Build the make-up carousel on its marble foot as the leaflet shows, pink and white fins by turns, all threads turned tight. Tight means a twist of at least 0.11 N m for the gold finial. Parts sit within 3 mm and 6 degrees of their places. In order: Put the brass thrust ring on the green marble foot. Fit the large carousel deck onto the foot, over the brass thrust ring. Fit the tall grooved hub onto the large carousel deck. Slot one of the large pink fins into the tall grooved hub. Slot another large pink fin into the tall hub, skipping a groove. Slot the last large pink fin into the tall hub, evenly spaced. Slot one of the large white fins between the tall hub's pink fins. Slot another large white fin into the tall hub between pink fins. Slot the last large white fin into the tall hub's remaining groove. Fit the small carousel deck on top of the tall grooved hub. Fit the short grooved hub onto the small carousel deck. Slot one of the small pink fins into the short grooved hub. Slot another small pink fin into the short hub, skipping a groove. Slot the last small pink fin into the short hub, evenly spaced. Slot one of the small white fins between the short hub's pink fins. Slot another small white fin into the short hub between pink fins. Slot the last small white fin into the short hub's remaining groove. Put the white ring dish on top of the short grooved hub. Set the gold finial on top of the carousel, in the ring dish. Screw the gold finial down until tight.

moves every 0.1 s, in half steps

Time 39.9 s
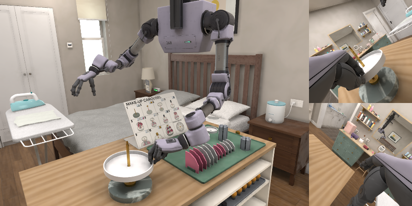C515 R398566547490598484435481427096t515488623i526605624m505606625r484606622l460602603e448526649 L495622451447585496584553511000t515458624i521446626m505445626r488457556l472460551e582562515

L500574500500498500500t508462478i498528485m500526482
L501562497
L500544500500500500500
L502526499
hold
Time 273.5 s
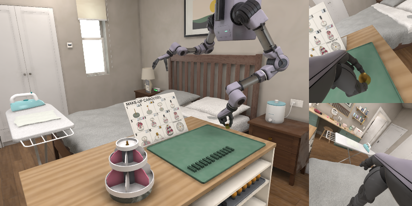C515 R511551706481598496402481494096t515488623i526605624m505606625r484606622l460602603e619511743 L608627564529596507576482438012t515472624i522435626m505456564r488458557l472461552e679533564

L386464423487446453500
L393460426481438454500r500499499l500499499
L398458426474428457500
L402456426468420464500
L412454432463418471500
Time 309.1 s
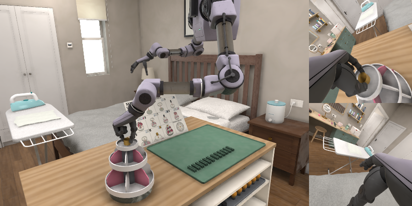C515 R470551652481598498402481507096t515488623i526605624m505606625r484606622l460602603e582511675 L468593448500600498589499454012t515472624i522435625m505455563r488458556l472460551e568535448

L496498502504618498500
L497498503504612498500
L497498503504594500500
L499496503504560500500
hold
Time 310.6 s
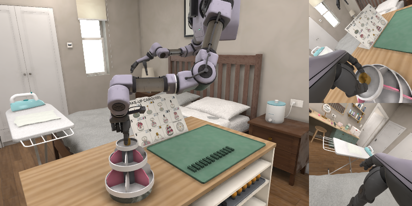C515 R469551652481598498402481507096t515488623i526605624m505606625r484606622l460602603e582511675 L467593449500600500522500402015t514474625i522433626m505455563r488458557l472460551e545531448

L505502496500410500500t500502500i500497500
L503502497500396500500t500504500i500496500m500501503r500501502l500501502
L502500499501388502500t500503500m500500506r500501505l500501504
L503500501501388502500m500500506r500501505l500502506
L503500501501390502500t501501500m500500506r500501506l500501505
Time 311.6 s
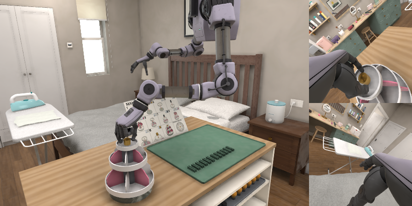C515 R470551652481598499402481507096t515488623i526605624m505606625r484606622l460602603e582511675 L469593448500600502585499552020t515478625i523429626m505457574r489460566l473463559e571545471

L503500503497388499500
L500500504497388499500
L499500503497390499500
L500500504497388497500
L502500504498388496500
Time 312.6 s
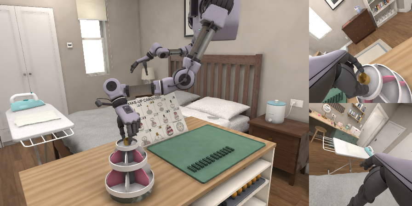C515 R469551652481598498402481507096t515488623i526605624m505606625r484606622l460602603e582511675 L469593449499600500431500572021t515478625i523429626m505456574r489460566l473463559e531539488

hold
hold
L499500498500496500500t500497500i500503500
L500500500500492500500t500494500i500506500
L500500500500492500500i500506500
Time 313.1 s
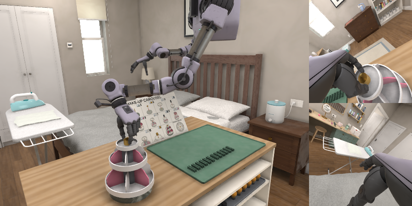C515 R470551652481598498402481507096t515488623i526605624m505606625r484606622l460602603e582511675 L469593449500600500428500569016t515476625i522432626m505456574r489460566l473463559e529538487

Lt500495500i500506500
Lt500498499i500503499
L500500500500506500500t500494498i499506498m500500499r500500499
L500500500500534500500t501491498i499509497m500500497r500500497l500500498
L501500497500564500500t501491498
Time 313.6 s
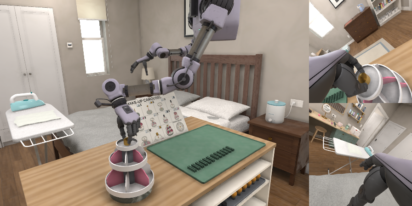C515 R470551652481598498402481507096t515488623i526605624m505606625r484606622l460602603e582511675 L469593449500600500434500575012t515473624i522435626m505456573r489460565l473463559e531539488

L501500497500588500500i499509497m500500497r500500497l500500497
L501500497500598500500m500500497r500500497
L501500497501604502500m500500497l500500498
L500500496501608502500m500500497r500500497l500500498
L500500496501608502500
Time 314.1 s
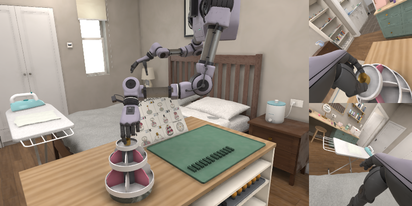C515 R470551652481598498402481507096t515488623i526605624m505606625r484606622l460602603e582511675 L469593448500600501504499600012t515473624i522435625m505456568r489460561l473463555e553547487

L499500498499606503500m500500497r500499497l500499498
L499500498499608503500
L499500498501606502500t501491498m500500497r500499498l500499498
L498498496501608502500
L497498499501604502500
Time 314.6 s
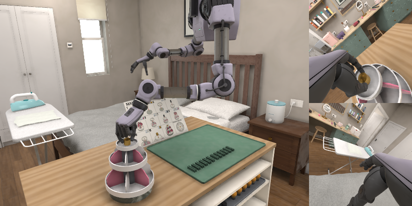C515 R470551652481598498402481507096t515488623i526605624m505606625r484606622l460602603e582511675 L469593448501600500584500554012t515473624i522435625m505456564r488459557l473462552e571545470

L497500499503606501500m500499499r500499499l500499499
L497500499503604501500
L497498499503594501500
L497498499503580501500
L498498501503548501500
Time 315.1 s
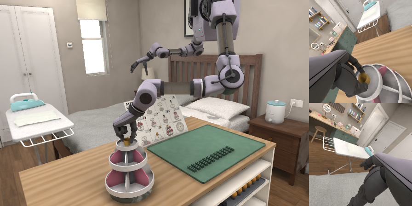C515 R470551652481598498402481507096t515488623i526605624m505606625r484606622l460602603e582511675 L468593448500600499592500461012t515473624i522435625m505455563r488458556l472461551e569536449

hold
L500498500502504499500
Lt501493498i500507498l500499500
Lt501495499i500505499m500500502r500500501l500500501
Lt501497499i500503499
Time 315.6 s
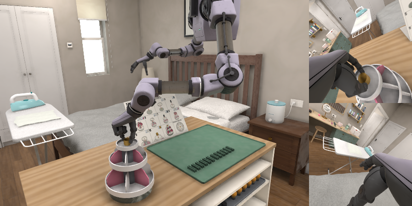C515 R470551652481598498402481507096t515488623i526605624m505606625r484606622l460602603e582511675 L468593448500600500589500454013t515473624i522435625m505455563r488458556l472460551e568535447

L499500498500506500500t500499500i500501500m500500501
L499500498500510500500t499500500i500501500m500500498r500500499l500500499
L500498500500512500500t500501500i500500499m500500498
L500500500500506500500i500499500m500500499
L500500500500474500500t500501500i500499500
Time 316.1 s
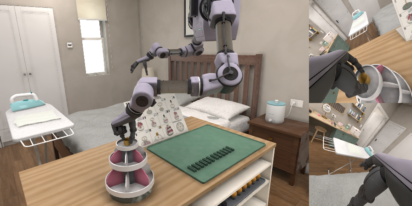C515 R470551652481598498402481507096t515488623i526605624m505606625r484606622l460602603e582511675 L468593448500600500585500448015t515475624i522434625m505455563r488458556l472461551e567534446

L502500499500436500500t500503500i500497500
L504502500500408500500
L503502501500398500500i500497500m500501503r500501503l500501503
L501500502500400500500m500501506r500502506l500501504
L501498502498416501500t500501500m500500506r500503506l500502505
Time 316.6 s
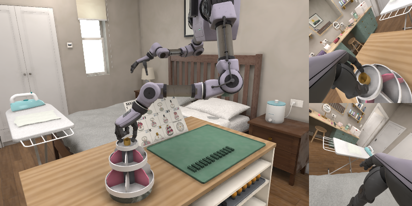C515 R470551652481598498402481507096t515488623i526605624m505606625r484606622l460602603e582511675 L469593448501600501598499519019t515477624i523430625m505456566r488459559l473461553e573542462

L501500502496448502500m500500506r500501506l500501505
L501500502498480501500m500500506r500500504l500500504
Lr500499503
Lr500500502
Lt500498500i500501500m500500501l500500501
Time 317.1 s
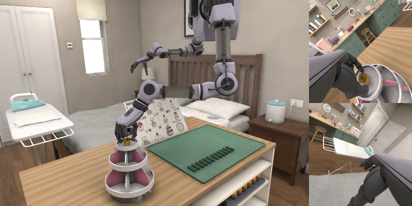C515 R470551652481598498402481507096t515488623i526605624m505606625r484606622l460602603e582511675 L469593448500600500591500542020t515478624i523429625m505456574r489460566l473462559e572545469

L500500500500496500500t500495500i499505500
L500500500500494500500t500492500i499508500
L500500500500494500500t500490500i499510500
L500500500500494500500t501497499i500503499
L500502500500498500500t501489497i499510496m500500497r500500498l500500498
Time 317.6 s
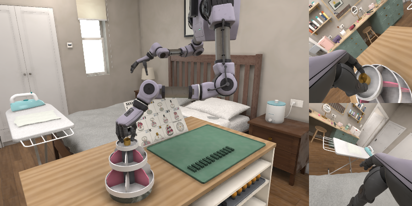C515 R470551652481598498402481507096t515488623i526605624m505606625r484606622l460602603e582511675 L469593448500600501589500546013t514474625i522435626m505456574r489460566l473462559e572545470

L500502500500502500500t503481494i499517493r500500497
L502500499500506500500t503480493i499518493m500500497r500500497l500500497
L500500500500506500500t503478493i498520493m500500497r500500497
L499500498500506500500m500500497r500500497l500500498
L499498498500508500500t503483495i499517494m500500497r500500497l500500498
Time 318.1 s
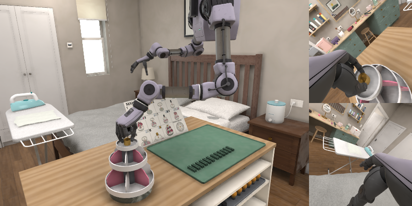C515 R470551652481598498402481507096t515488623i526605624m505606625r484606622l460602603e582511675 L469593448500600501591500541011t514472624i522436625m505456569r489460561l473462556e572545469

L499500498498516501500t503484496i499515495m500500497r500500497l500500498
L499500498498524501500t503482495i498517494m500500497r500499497l500499498
L499500498500528500500t503484496i499515495m500500497l500499498
L499500498500528500500t503482495i499517494m500500497r500499498l500499498
L499500498500528500500t503479494i498519493m500499498r500499499l500499498
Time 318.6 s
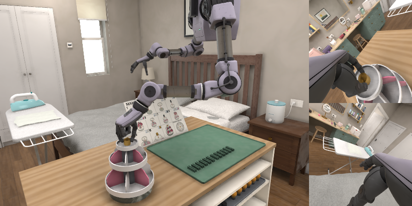C515 R470551652481598498402481507096t515488623i526605624m505606625r484606622l460602603e582511675 L468593448500600500598500521011t515472624i522436625m505456564r488459557l473461552e573543464

L500500500500528500500t503478493m500499498r500499499
L499500498500528500500r500499499l500499499
L499500498502528499500i498520492r500499499
L499500498502526499500
L499500498500526500500
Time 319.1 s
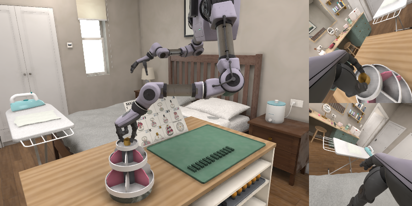C515 R470551652481598498402481507096t515488623i526605624m505606625r484606622l460602603e582511675 L468593448500600500600500497011t515472624i522436625m505455562r488457556l472460551e573540457

L499500498500528500500
L499500498500530500500
L500500500500528500500
L498498501500528500500
L498500501500528500500
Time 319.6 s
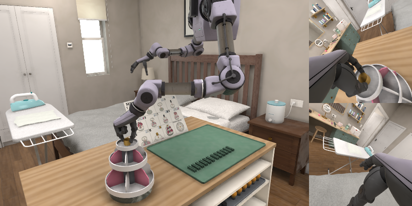C515 R470551652481598498402481507096t515488623i526605624m505606625r484606622l460602603e582511675 L468593448500600500596500474011t516472624i522436625m505455562r488457556l472460551e571537451

L500500500502528499500
L500500500502528499500
L500500500500528500500
L501500502500528500500t500479493
L501500502500528500500
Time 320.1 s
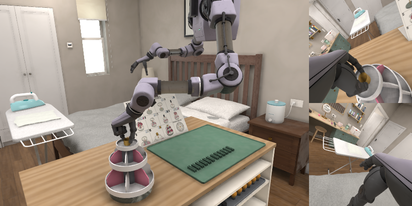C515 R470551652481598498402481507096t515488623i526605624m505606625r484606622l460602603e582511675 L468593448500600500586500449012t517472624i522436625m505455562r488457556l472460551e567534447

L501500502502528499500
L500500500502528499500
L500500500500528500500
L501500502500528500500t498479493
L501500502500528500500
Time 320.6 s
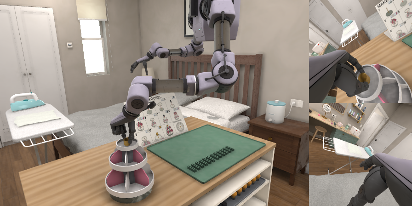C515 R470551652481598498402481507096t515488623i526605624m505606625r484606622l460602603e582511675 L468593448500600500572500431011t518472624i522436625m505455562r488457556l472460551e562533445

L498498501500526500500
L497498499500518500500
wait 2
Lt497484495i499515495
Lt499495499i500505499
Lt500501500i500499500
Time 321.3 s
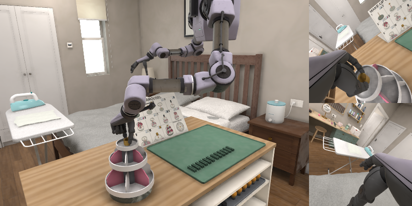C515 R470551652481598498402481507096t515488623i526605624m505606625r484606622l460602603e582511675 L468593448500600500563500423012t518473624i522435625m505455562r488457556l472460551e559532445

hold
Lt499500500
Lt499500500i500499500
Lt499502500i500498500
Lt499507500i501493500m500501503r500501503l500501502
Lt499508500i501493500m500501506r500501505l500501504
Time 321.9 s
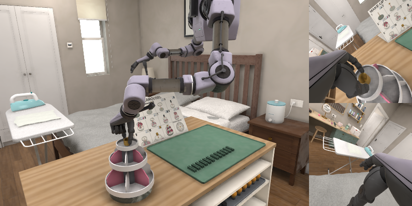C515 R470551652481598498402481507096t515488623i526605624m505606625r484606622l460602603e582511675 L468593448500600500563500422021t517478624i523429626m505456564r488458557l472460552e559532445

Lt498505500m500500506r500501505l500501504
Lm500500506r500501506l500501505
Lm500500506r500501505l500501504
L500496500r500501504l500501503
L501480502
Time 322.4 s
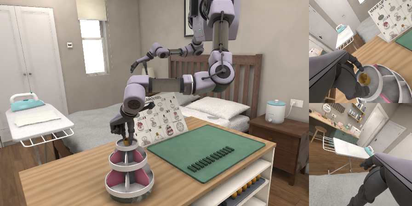C515 R470551652481598498402481507096t515488623i526605624m505606625r484606622l460602603e582511675 L468592448500600500563500422026t515482624i523426626m505456573r489460565l473462559e559532445

L503458503m500500501
L516444510l500500501
L528438522
L537438534
L541440536
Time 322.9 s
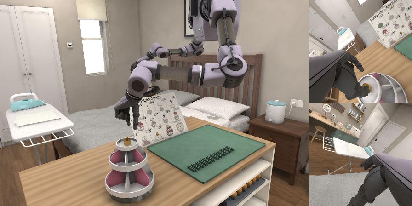C515 R470551652481598498402481507096t515488623i526605624m505606625r484606622l460602603e582511675 L474577454500600499563500422026t515482624i523426626m505456574r489460566l473462560e567527436

L537450534
L528462527
L514480516
L504494505
hold
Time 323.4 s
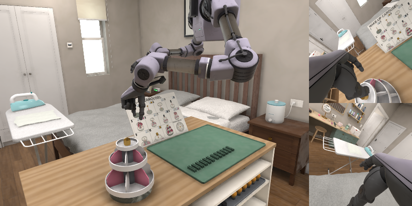C515 R470551652481598498402481507096t515488623i526605624m505606625r484606622l460602603e582511675 L479571458500600500563500422026t515482624i523426626m505456574r489460566l473462560e573520430

hold
hold
hold
hold
hold
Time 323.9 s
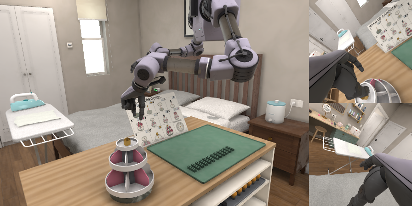C515 R470551652481598498402481507096t515488623i526605624m505606625r484606622l460602603e582511675 L479571458500600500563500422026t515482624i523426626m505456574r489460566l473462560e573520430

hold
hold
hold
hold
hold
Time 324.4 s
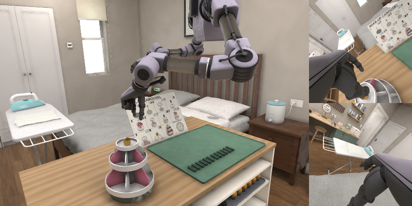C515 R470551652481598498402481507096t515488623i526605624m505606625r484606622l460602603e582511675 L479571458500600500563500422026t515482624i523426626m505456574r489460566l473462560e573520430

done
